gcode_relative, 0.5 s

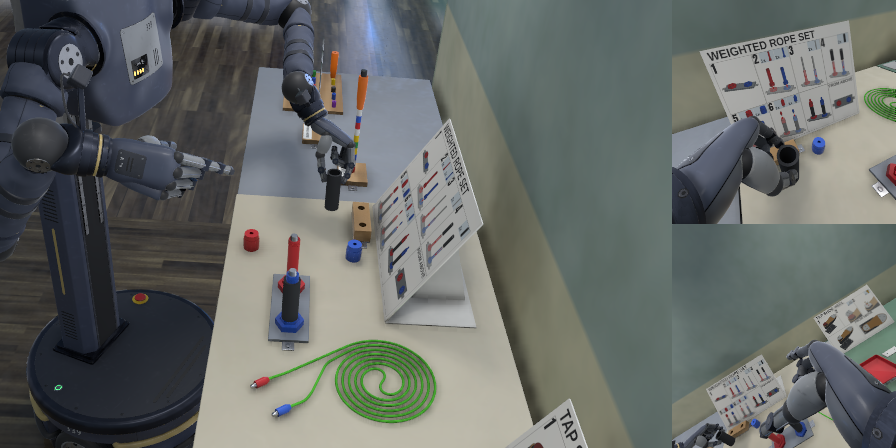R 456 -378 453, 25 89 -39, 97 -25 5, 71, tips 15 -12 123, 15 105 124, 6 43 74, -10 41 66, -22 39 60. L 512 143 145, 15 -46 -87, -95 -30 0, 16, tips 15 -25 124, 15 -67 125, 6 -44 65, -10 -41 58, -21 -41 53. Base. Camera 930 -1209 1024, -23 78 -58, 93 34 9

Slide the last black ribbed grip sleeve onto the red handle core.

T1 G91 G1 X0.0 Y0.0 Z0.0 A0.0 B0.0 C0.0 S70.9
T2 G91 G1 X2.1 Y-104.3 Z45.6 A0.1 B0.2 C-5.6 S1.3
T2 M100 (middle) 0.0 -1.8 -1.0
T2 M100 (ring) -0.6 -2.4 -2.0
